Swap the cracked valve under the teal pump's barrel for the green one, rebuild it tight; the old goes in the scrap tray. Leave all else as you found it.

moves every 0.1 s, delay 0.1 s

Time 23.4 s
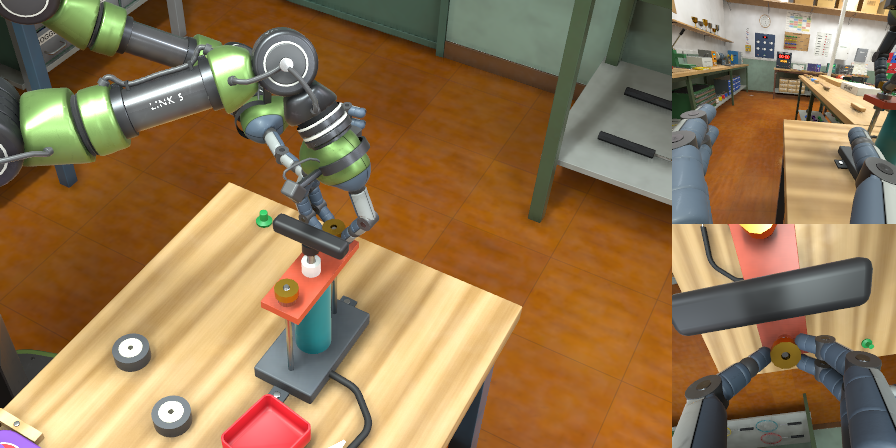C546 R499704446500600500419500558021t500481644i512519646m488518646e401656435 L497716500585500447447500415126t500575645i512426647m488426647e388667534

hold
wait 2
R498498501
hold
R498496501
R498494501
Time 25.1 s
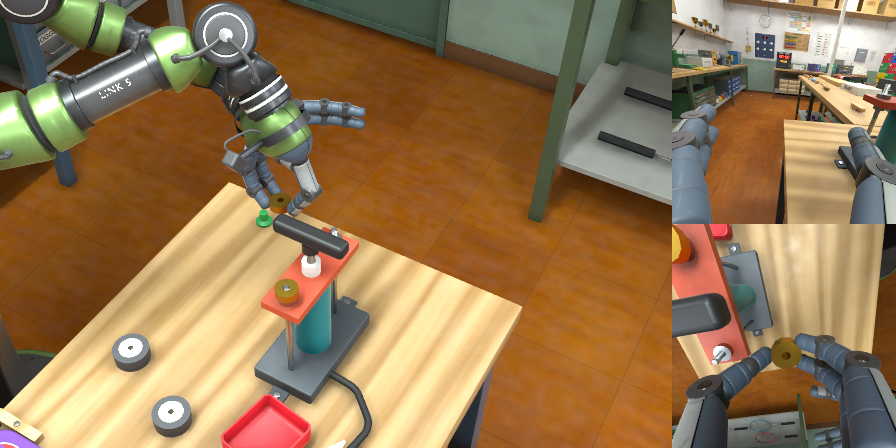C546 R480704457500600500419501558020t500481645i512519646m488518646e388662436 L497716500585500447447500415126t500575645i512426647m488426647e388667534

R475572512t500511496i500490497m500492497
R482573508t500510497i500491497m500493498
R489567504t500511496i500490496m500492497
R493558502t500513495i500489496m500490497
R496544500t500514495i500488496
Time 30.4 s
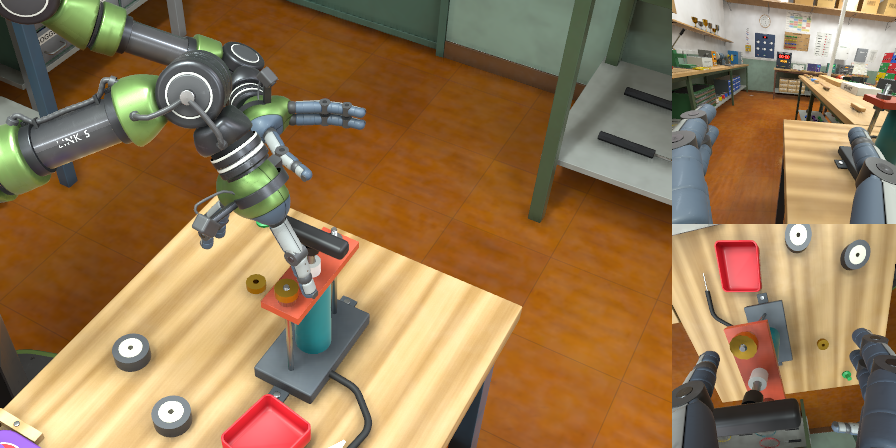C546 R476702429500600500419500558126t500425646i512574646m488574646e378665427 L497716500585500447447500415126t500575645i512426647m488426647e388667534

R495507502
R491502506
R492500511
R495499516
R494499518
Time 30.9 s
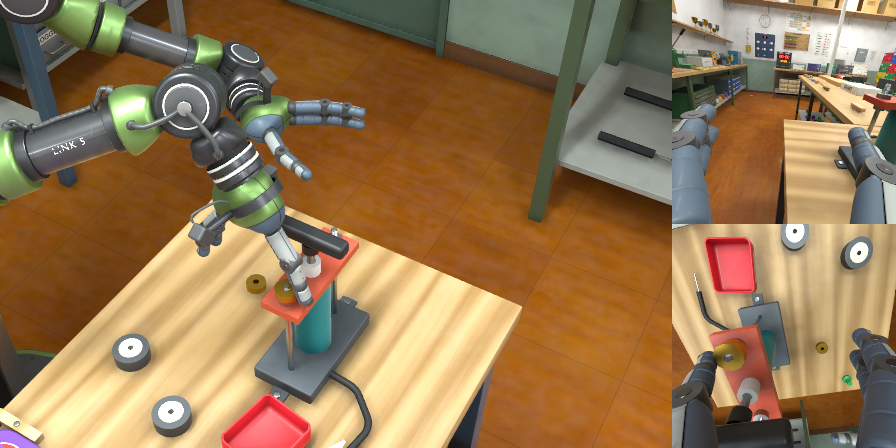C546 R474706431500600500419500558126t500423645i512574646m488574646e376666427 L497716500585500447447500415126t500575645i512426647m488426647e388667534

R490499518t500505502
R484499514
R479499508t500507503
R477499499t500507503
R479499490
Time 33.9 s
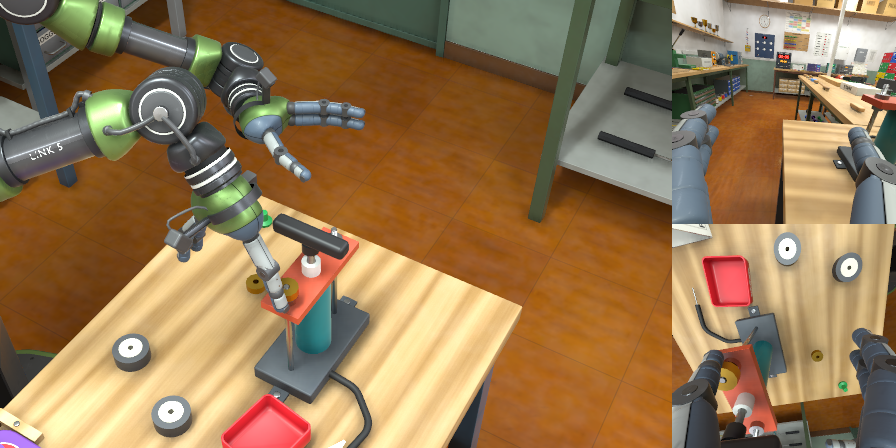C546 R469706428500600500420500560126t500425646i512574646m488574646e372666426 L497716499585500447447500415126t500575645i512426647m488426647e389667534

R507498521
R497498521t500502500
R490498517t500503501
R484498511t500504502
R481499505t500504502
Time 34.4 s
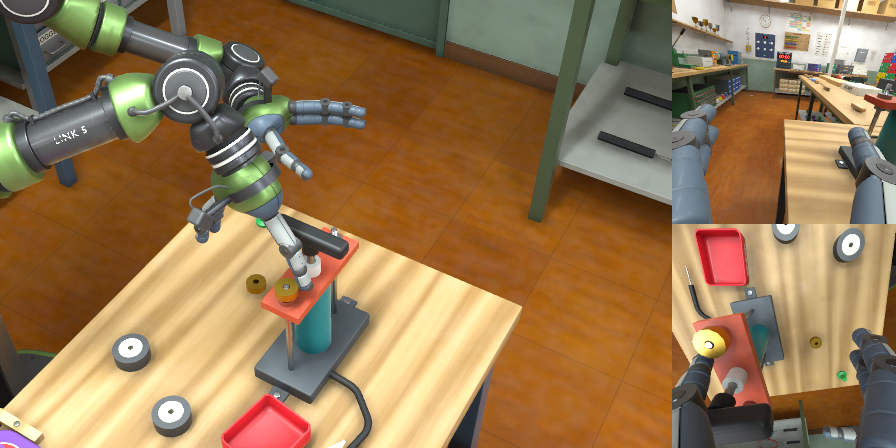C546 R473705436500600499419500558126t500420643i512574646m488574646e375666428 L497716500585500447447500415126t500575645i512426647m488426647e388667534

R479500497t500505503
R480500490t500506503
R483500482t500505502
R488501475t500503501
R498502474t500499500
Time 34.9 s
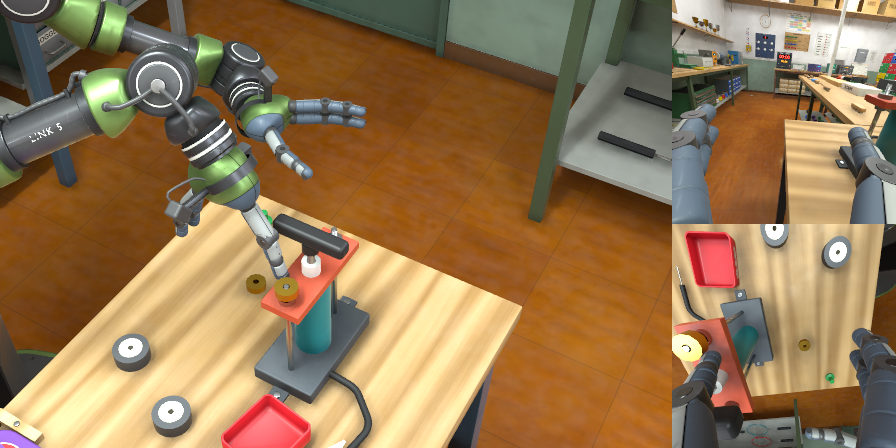C546 R466704437501600499417501556126t500428647i512574646m488574646e368667427 L497716501585500447447500415126t500575645i512426647m488426647e388667534

R508501478t500496499
R516501485t500493498
R521501492t500490496
R522500501t500490496
R521499510t500490495
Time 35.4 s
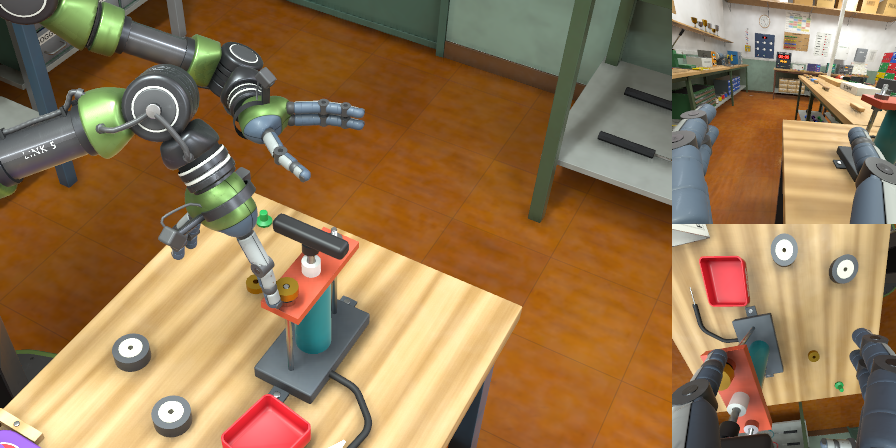C546 R468705428500600499419500559126t500431648i512574646m488574646e370666426 L497716499585500447447500415126t500575645i512426647m488426647e389667534

R516498518t500494497
R508498521
R498498520t500501501
R490498517t500503502
R484498511t500504502
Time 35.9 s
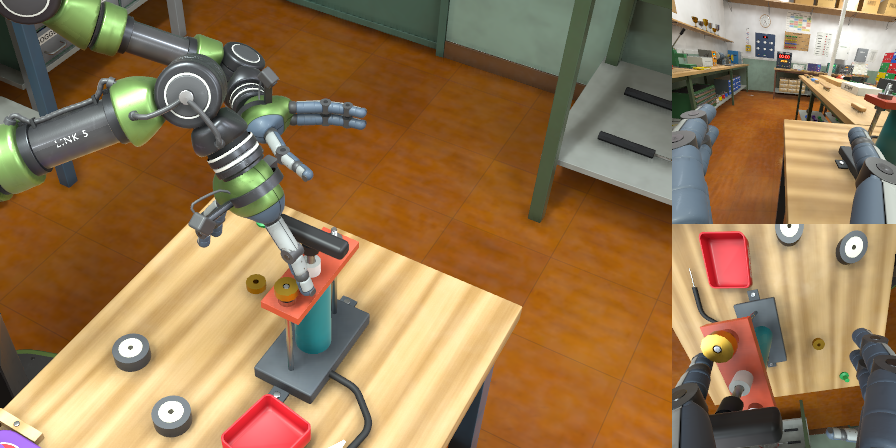C546 R474705435500600499419500559126t500419643i512574646m488574646e376665428 L497716500585500447447500415126t500575645i512426647m488426647e388667534

R481499505t500505502
R479499497t500506503
R480499490t500506503
R483500482t500505502
R488501475t500503501
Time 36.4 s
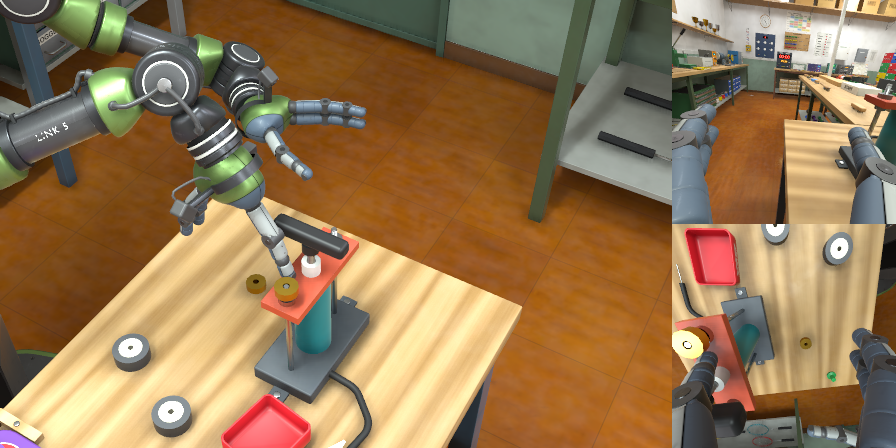C546 R468704439501600500417501556126t500425646i512574646m488574646e370666428 L497716501585500447447500415126t500575645i512426647m488426647e388667534

R498502474
R508501478t500496498
R516501485t500492497
R521501492t500490496
R522500502t500489496
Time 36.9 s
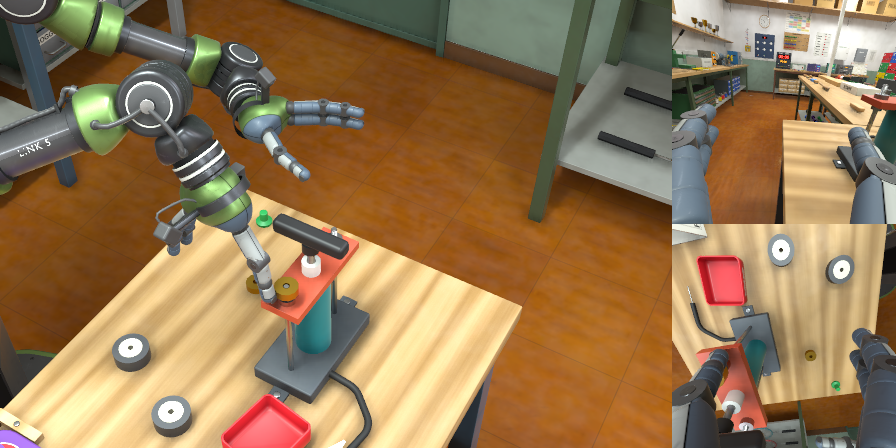C546 R466705429500600500419500558125t500432648i512574646m488574646e369667426 L497716499585500447447500415126t500575645i512426647m488426647e389667534

R521499509t500489496
R515498511
hold
Rt500502501
Rt500504501
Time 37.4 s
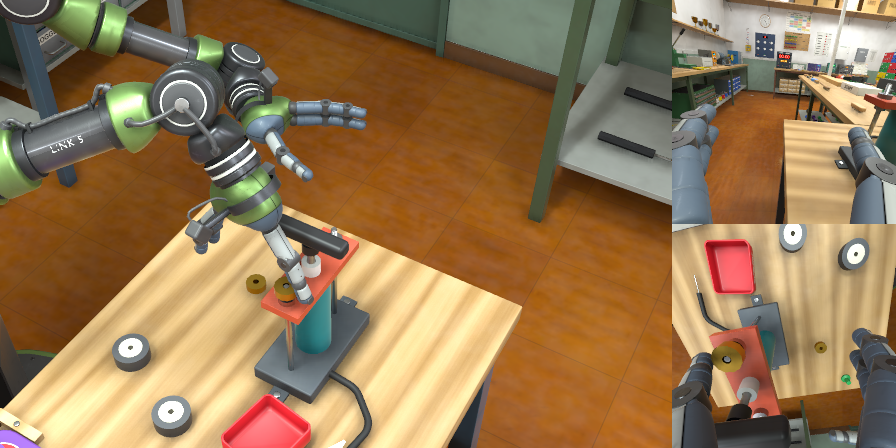C546 R474705431500600500419500559126t500420643i512574646m488574646e376666427 L498716500585500447447500415126t500575645i512426647m488426647e388667534

Rt500505502
Rt500506502
Rt500506502
R499500503t500507503
R499500510
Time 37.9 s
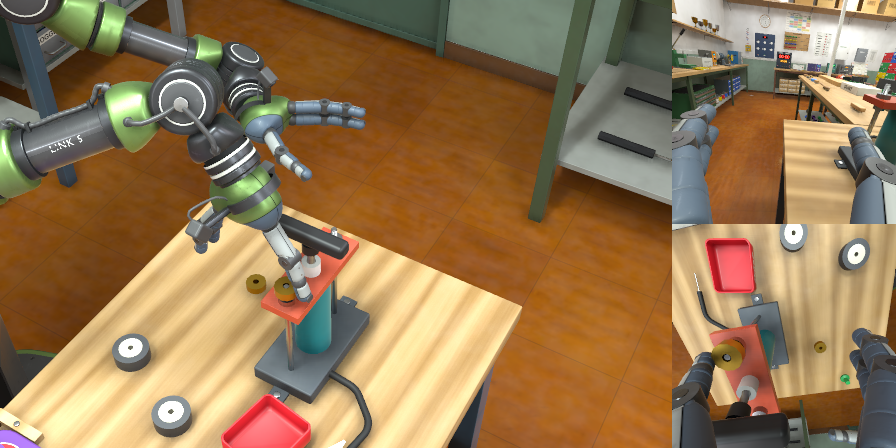C546 R474705431500600500419500558126t500422644i512574646m488574646e375666427 L497716500585500447447500415126t500575645i512426647m488426647e388667534

R497499516t500506503
R492499519t500507503
R487499516
R481500511t500509504
R478500502
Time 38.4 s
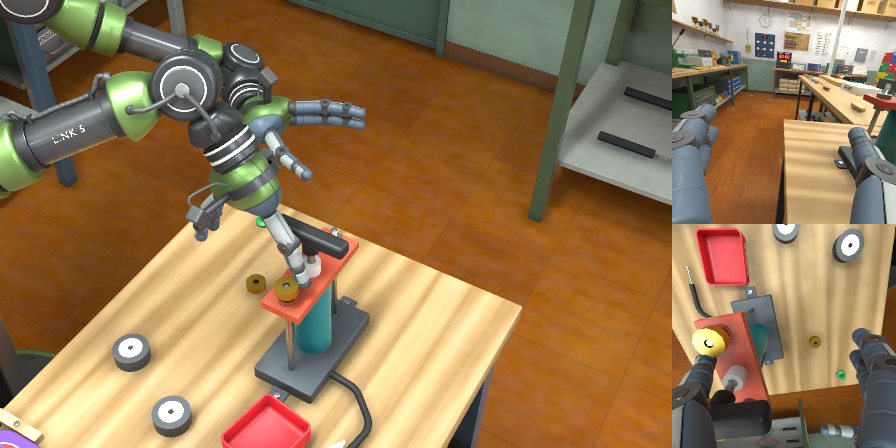C546 R473704437500600500418501558126t500423644i512574646m488574646e375666428 L497716500585500447447500415126t500575645i512426647m488426647e388667534

R478499494
R482499486
R488500481t500499500
R497500480t500496498
R505500481t500494497
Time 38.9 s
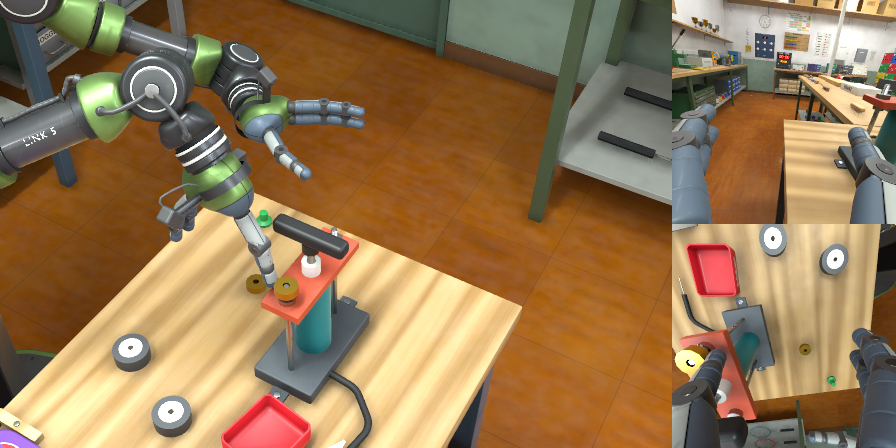C546 R465704435500600500418500558126t500431648i512574646m488574646e368667427 L497716500585500447447500415126t500575645i512426647m488426647e388667534

R512500484t500491496
R518500489t500488495
R521500497t500487495
R522499506t500487494
R520498514t500490496
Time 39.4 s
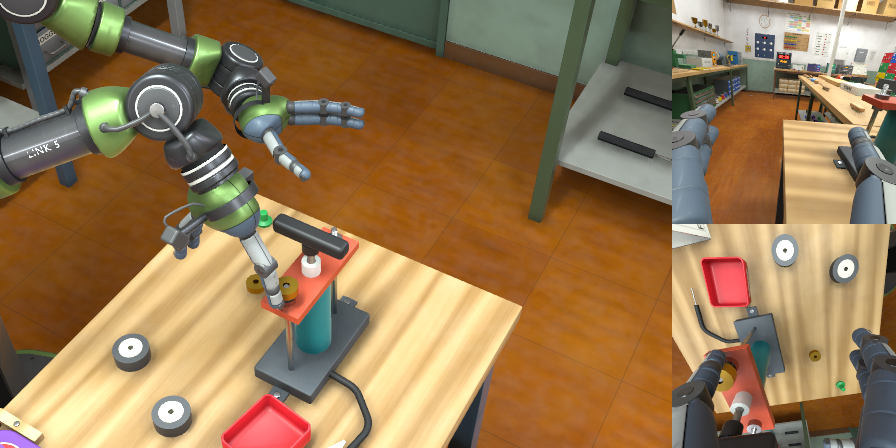C546 R468705428499600500420500560126t500428646i512574646m488574646e371666426 L497716500585500447447500415126t500575645i512426647m488426647e389667534

R512499520
R502498521t500499500
R493498519t500505502
R487498514t500507503
R482499508
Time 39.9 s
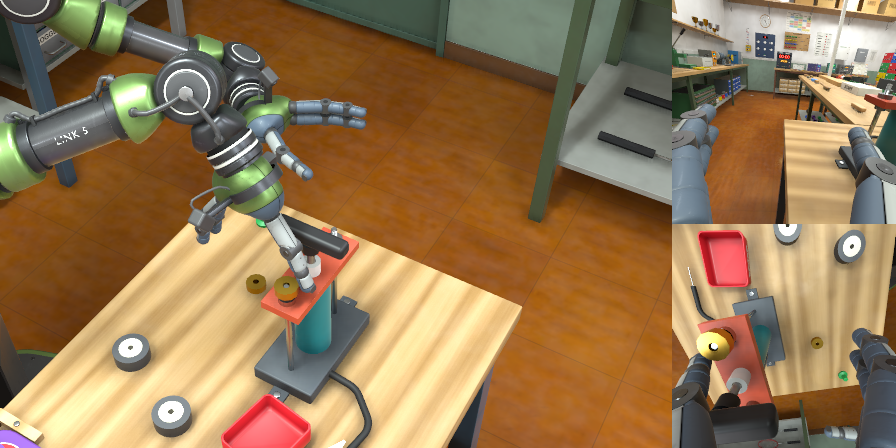C546 R474705436500600499419500558126t500419643i512574646m488574646e376665428 L497716500585500447447500415126t500575645i512426647m488426647e388667534

R480500501t500506503
R479500494t500506503
R481500486t500506502
R485501479t500503501
R495501477t500499499
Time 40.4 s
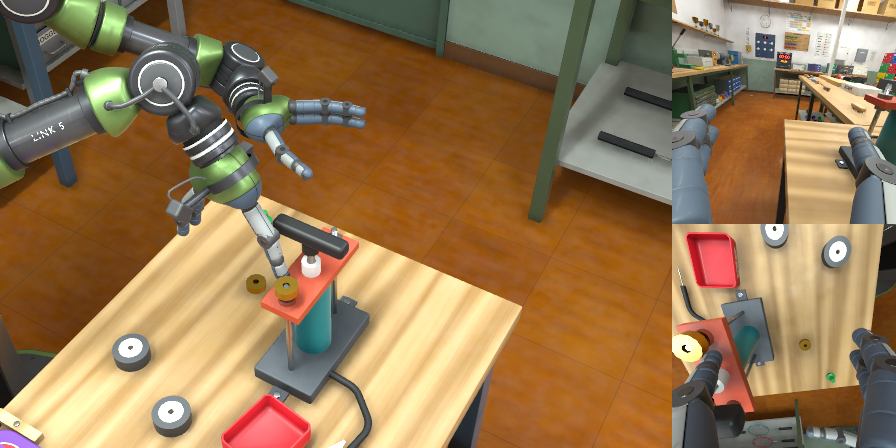C546 R467704437501600499417501557126t500429647i512574646m488574646e369667427 L497716501585500447447500415126t500575645i512426647m488426647e388667534

R504500479t500496499
R509500480t500494498
R508500480t500492497
R508500484t500493497
R509500489
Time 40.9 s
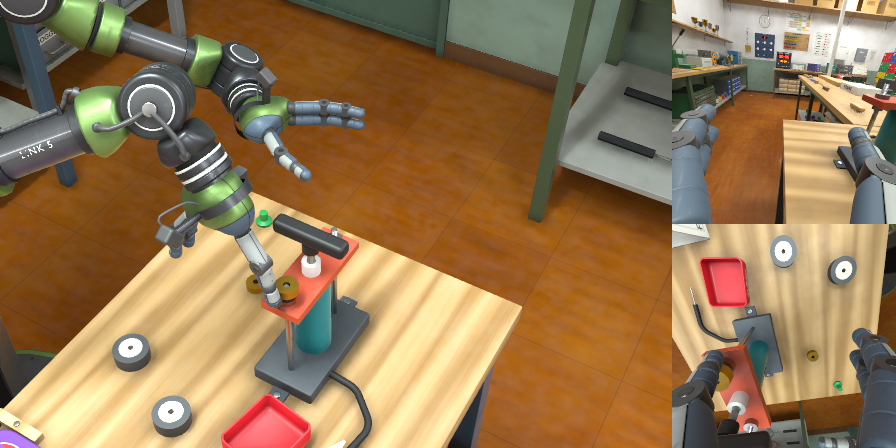C546 R467705428500600500419500558126t500427646i512574646m488574646e369667426 L497716500585500447447500415126t500575645i512426647m488426647e389667534

R518499493t500499500
R533497493t500501500
R541497492
R540497492
R528498494
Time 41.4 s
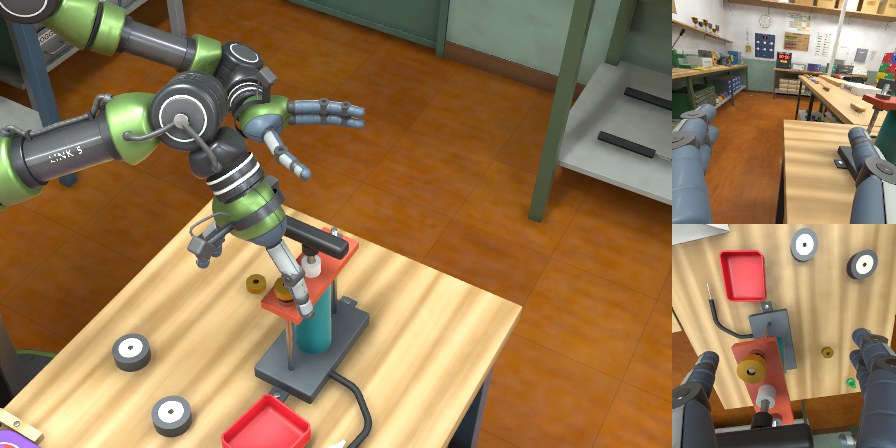C546 R477704424500600500419500558126t500425645i512574646m488574646e379665426 L497716500585500447447500415126t500575645i512426647m488426647e388667534

R514498497
hold
R499499500
hold
hold
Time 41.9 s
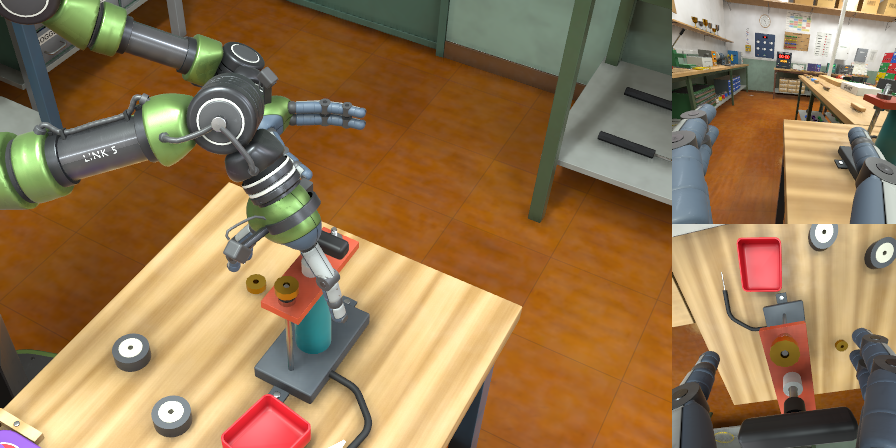C546 R485704422500600500419500558126t500425645i512574646m488574646e385663426 L497716500585500447447500415126t500575645i512426647m488426647e388667534

Rt500510500i500491500m500491500
Rt500513500i500487500m500487500
Rt500513500i500488500m500488500
R498499500t500512500i500489500m500489500
Rt500513500i500488500m500488500
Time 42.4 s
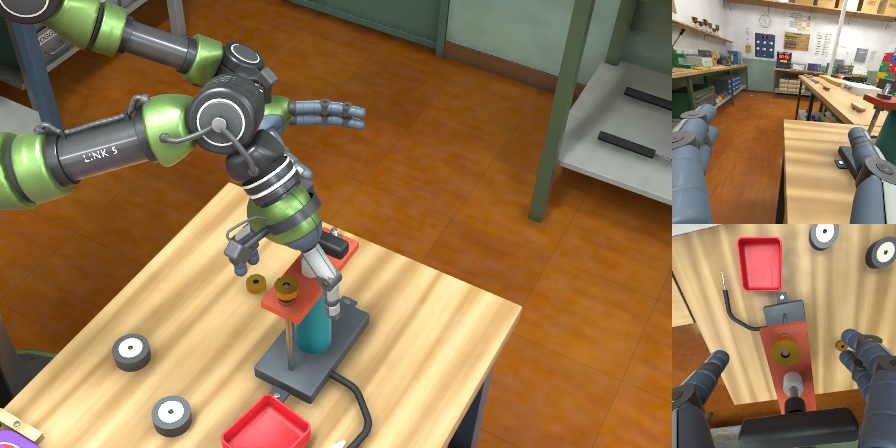C546 R485704422500600500419500558109t500437645i512562647m488562647e385663426 L497716500585500447447500415126t500575645i512426647m488426647e388667534

Rt500513500i500488500m500488500
Rt500512500i500488500m500488500
Rt500512500i500488500m500488500
Rt500512500i500488500m500488500
Rt500512500i500488500m500488500
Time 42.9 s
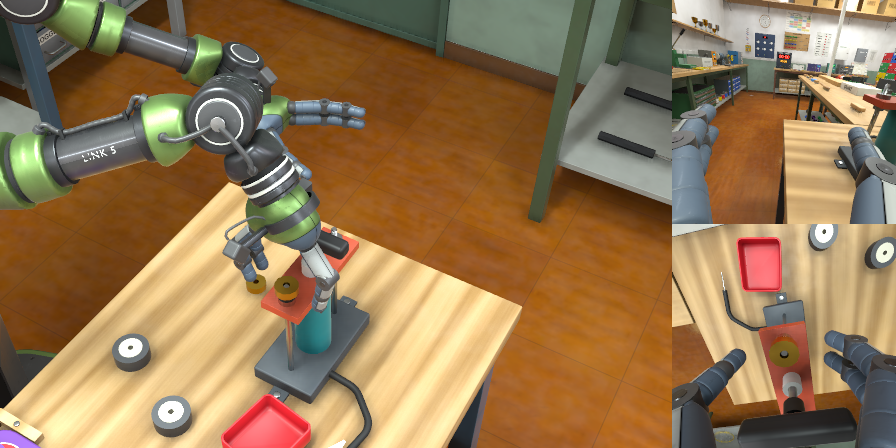C546 R485704422500600500419500558075t500454645i512546647m488546647e385663426 L497716500585500447447500415126t500575645i512426647m488426647e388667534

Rt500512500i500488500m500488500
Rt500512500i500488500m500488500
Rt500512500i500488500m500488500
Rt500512500i500488500m500488500
Rt500511500i500488500m500488500
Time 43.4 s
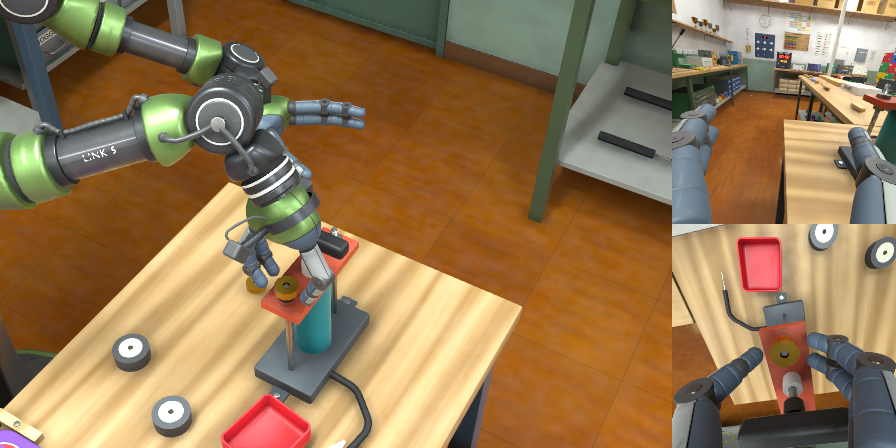C546 R485704422500600500419500558040t500472645i512529647m488529647e385663426 L497716500585500447447500415126t500575645i512426647m488426647e388667534

Rt500502499i500498499m500498499
Rt500506497i500495498m500495498
Rt500512495i500492497m500493497
Rt500515494i500489496m500489496
Rm500491497
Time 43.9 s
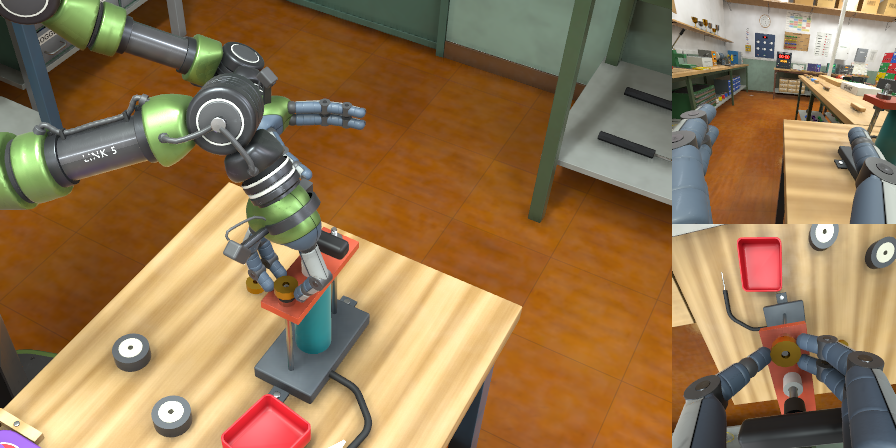C546 R485704422500600500419500558023t500480644i512520646m488519646e385663426 L497716500585500447447500415126t500575645i512426647m488426647e388667534

Ri500489497m500491497
hold
Rt500513496
hold
hold
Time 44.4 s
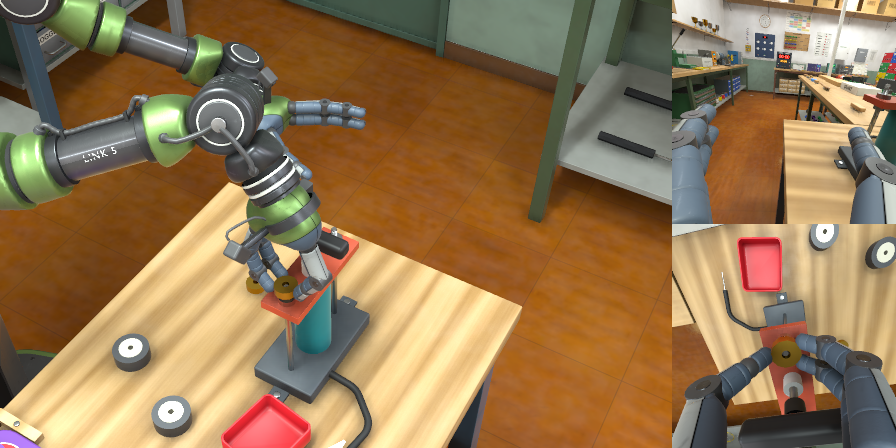C546 R485704422500600500419500558021t500481644i512520646m488519645e385663426 L497716500585500447447500415126t500575645i512426647m488426647e388667534

R499498501
R499497501
R499496501
R498492500
R498488500
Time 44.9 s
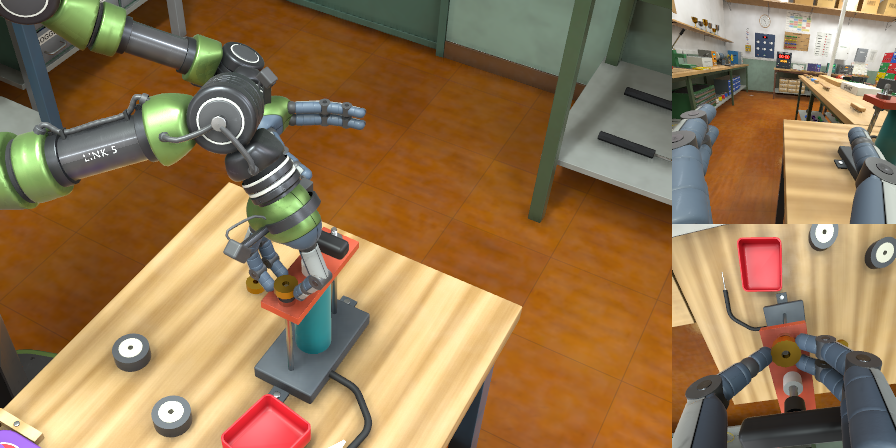C546 R485704422500600500419500558021t500481644i512520646m488518645e385663426 L497716500585500447447500415126t500575645i512426647m488426647e388667534

R496483501
R491480501
R478482503
R460489504
R445506505
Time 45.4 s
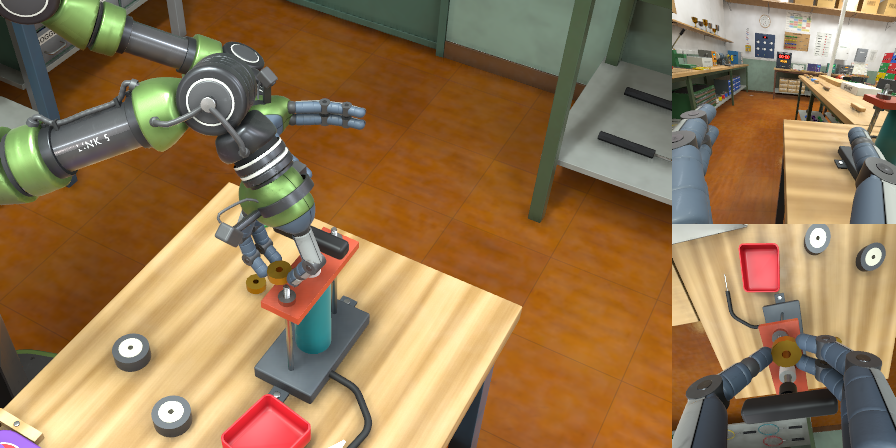C546 R482697423500600500419500558021t500482644i512520646m488519645e384663427 L497716500585500447447500415126t500575645i512426647m488426647e388667534

R439525505
R444545505
R454559505
R466568503
R476573502
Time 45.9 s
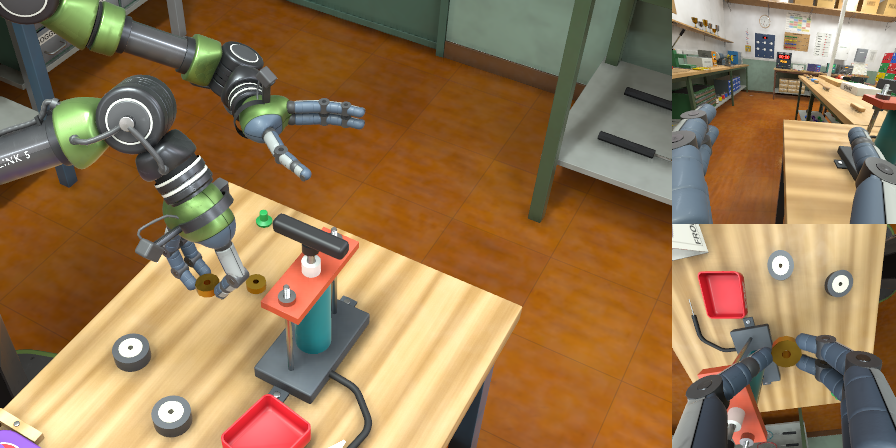C546 R459709425500600500419500558021t500482644i512520646m488519645e360667425 L497716500585500447447500415126t500575645i512426647m488426647e388667534

R484571501
R489564501
R494551501
R496539501
R499528500
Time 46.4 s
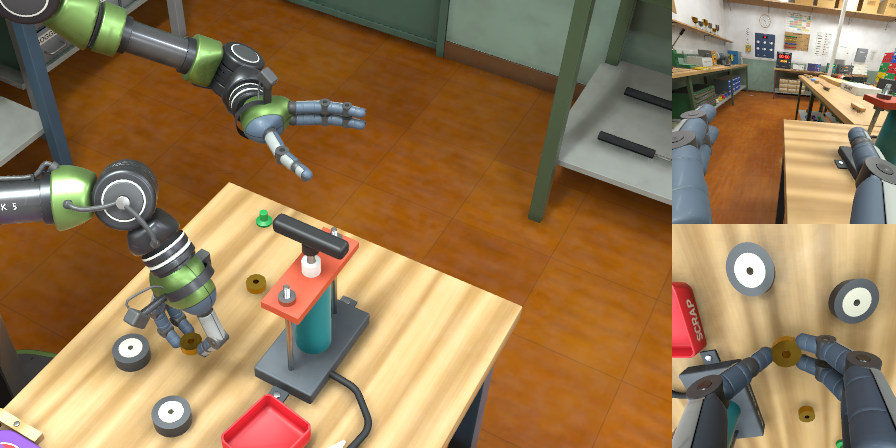C546 R452739426500600500419500558021t500482644i512520646m488519645e354667424 L497716500585500447447500415126t500575645i512426647m488426647e389667534

R499521500
R499514500
R499508500
hold
hold
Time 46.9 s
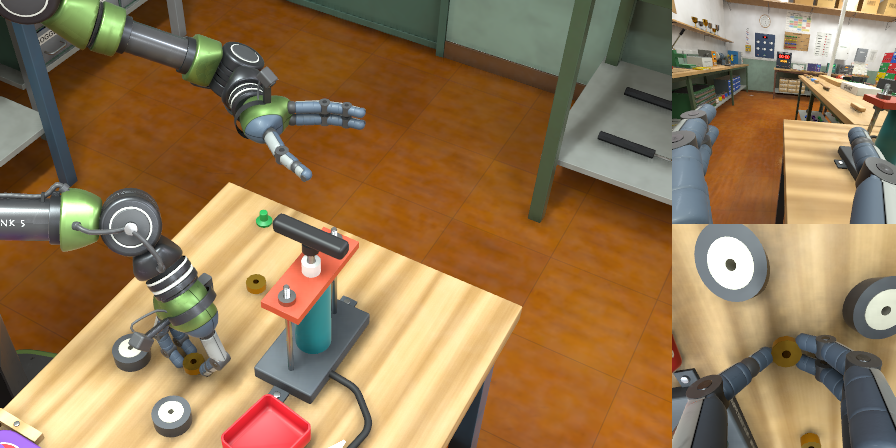C546 R452748426500600500419500558021t500482644i512520646m488519645e356667424 L497716500585500447447500415126t500575645i512426647m488426647e388667534

hold
R499498499t500507498i500494498m500496499 Lt500492500i500509500m500509500
Rt500500499i500499500m500499500 Lt500488500i500512500m500512500
R499497500t500498500i500502500m500501500 Lt500488500i500511500m500511500
R499496500t500497500i500503500m500503500 L498499499t500489499i500511499m500511499
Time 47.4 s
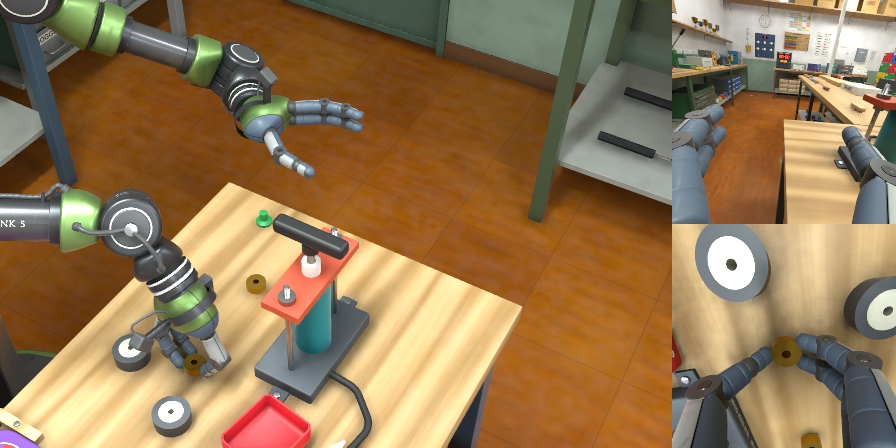C546 R452748426500600500419500558023t500480644i512521646m488519646e356667424 L497716500585500447447500415114t500566646i512436647m488436647e389667534

R499492500t500497500i500504500m500504500 L496500494t500489500i500511500m500511500
R499487499t500491500i500508500m500509500 L492501486t500489500i500511500m500511500
R498477496500503500500t500487501i500511500m500511501 L486502472t500488500i500512500m500512500
R496467492500508500500m500510501 L480503458500499500500t500489500i500512500m500512500
R492458482500519500500 L474505447t500489500i500512500m500512500
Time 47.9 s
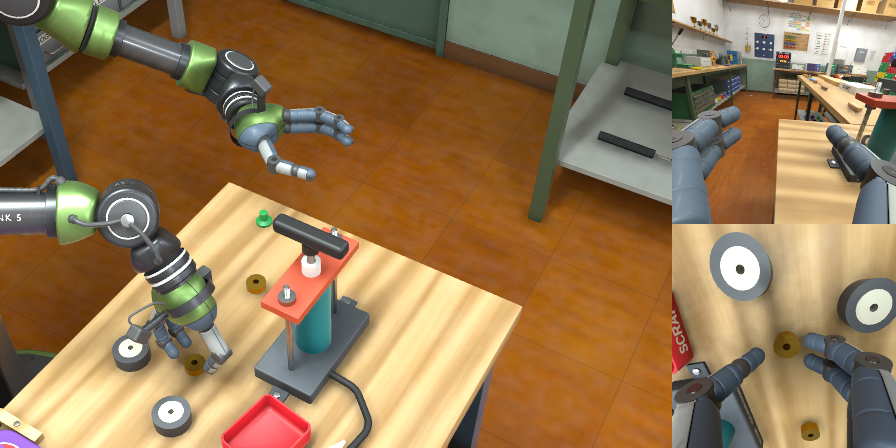C546 R452742425500600500420500560043t500470645i512530646m488529646e355667424 L494717494585500447447500415081t500550646i512451647m488451647e386667533

R488455473500528500500 L471505440500499500500t500495500i500504500m500504500
R485461467500530500500m500502500 L470506437500499499500t500479496i500516498m500516498
R484470467500526500500t500499500 L470507436t500498500i500502500m500502500
R487482474500517500500 L473507435t500481496i500516498m500516498
R491490481 L475508435500500500500t500506502i500496501m500496501
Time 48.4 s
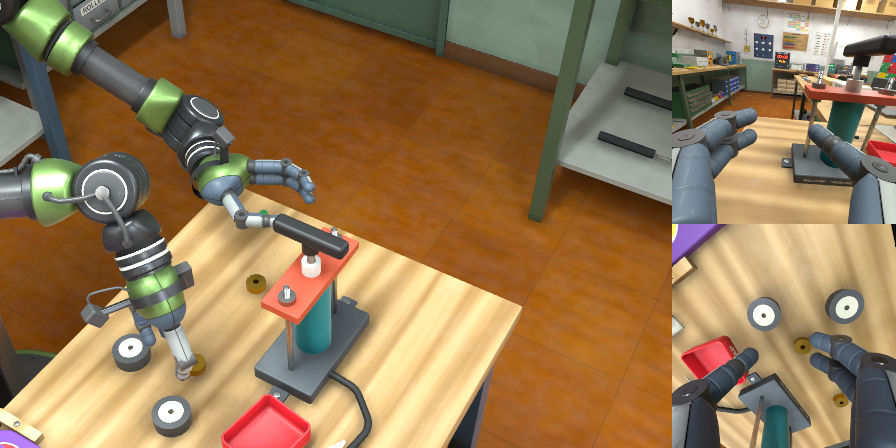C546 R447726413501600500447500585051t500465645i512534646m488534647e351667424 L483719467586500449449500414052t500534644i512465646m488465646e378667533

R495496490 L482508437t500505501
L491507441i500493501m500493501
L505504454
L517502467
L525500477
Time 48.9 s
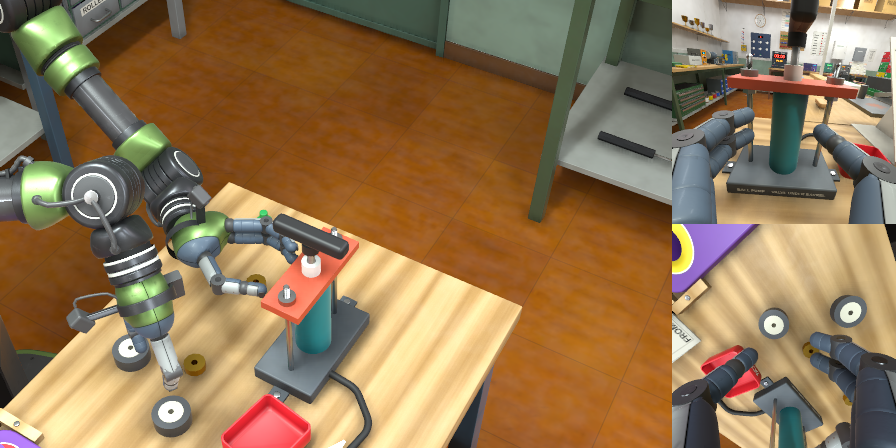C546 R445725410500600500451500587052t500465645i512534646m488534647e350667424 L479722443586500450450500414059t500539646i512463647m488463647e386667528

L527499482
L524499486
L519499489
L511499494
hold
